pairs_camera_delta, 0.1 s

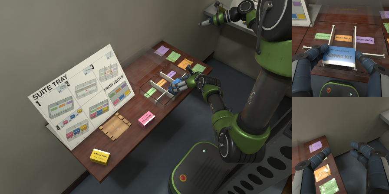R 331 -416 1188, -37 -14 92, 88 -36 31, 44, tips 0 -31 145, 12 30 147, -12 30 147. L 160 -73 1099, -66 7 75, 60 -55 58, 64, tips 0 42 146, 12 -34 147, -12 -45 147. Base. Camera 895, 2 -62 -79

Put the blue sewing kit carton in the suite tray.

R: position x=+0 y=+0 z=+0 grip=-1 thumb thumb_x=+0 thumb_y=+0 thumb_z=+0 index index_x=+0 index_y=+0 index_z=+0 middle middle_x=+0 middle_y=+0 middle_z=+0 | L: position x=+2 y=+12 z=+14 grip=-17 thumb thumb_x=+0 thumb_y=-11 thumb_z=-1 index index_x=+0 index_y=+3 index_z=-1 middle middle_x=+0 middle_y=+15 middle_z=-1 | base forward=+0 left=+0 turn_left=+0.0
